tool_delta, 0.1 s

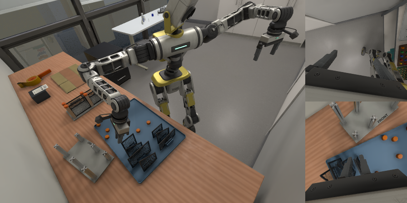R -243 589 366, -29 94 -17, -51 0 86, 22. L 578 482 773, 0 100 0, -93 0 -36, 110. Base. Camera 1551, -9 70 71, 99 13 0

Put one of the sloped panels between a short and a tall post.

R500500500 L500500500 B504500514
